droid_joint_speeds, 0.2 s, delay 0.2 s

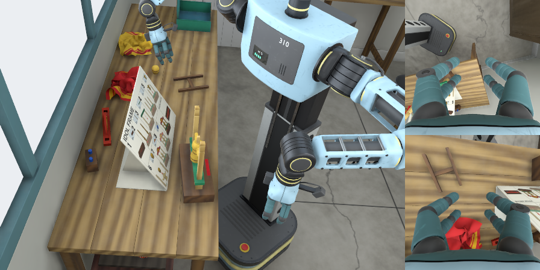R joints 44 120 -91 105 122 -64 -83, 153 -513 198, -17 36 -92, 63 75 18, 46, tips 19 -31 131, 19 32 131, -19 31 131, -19 -31 131. L joints 116 78 -119 118 -85 85 71, 403 329 309, -1 -2 -100, 84 54 -2, 43, tips 19 30 131, 19 -30 131, -19 -30 131, -19 30 131. Torso joints 821. Base. Camera 922 588 1098, -48 -51 -71, -78 63 7

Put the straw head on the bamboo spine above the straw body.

[0.22, -0.35, -0.66, -0.69, 0.15, 0.76, -0.71, 0.58, 0.000, 0.000, 0.000, 0.000, 0.000, 0.000, 0.000, 0.000, 0.000, 0.000, 0.000, 0.000, 0.00, 0.00, 0.00, 0.00, 0.00, 0.00, 0.00, 0.61, 0.000, 0.000, 0.000, 0.000, 0.000, 0.000, 0.000, 0.000, 0.000, 0.000, 0.000, 0.000, 0.000, 0.000, 0.000, 0.00]
